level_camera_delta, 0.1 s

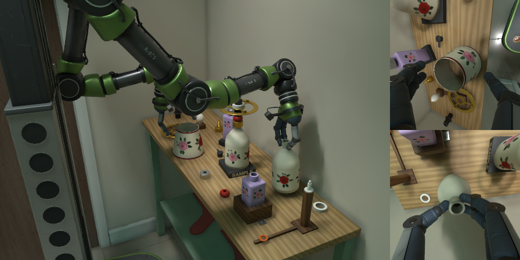R 286 602 1096, -1 100 3, -36 -3 93, 16, tips 0 -17 144, 12 16 146, -12 17 146. L -79 641 1352, 46 88 12, -85 48 -22, 106, tips 0 63 146, 12 -61 147, -12 -61 147. Base. Camera 792, -1 44 90, 100 3 0

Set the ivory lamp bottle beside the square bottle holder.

R460485501500491500485t500522489i500482493m500481492 L499500500500500500501t500500500i500500500m500500500 B500500500
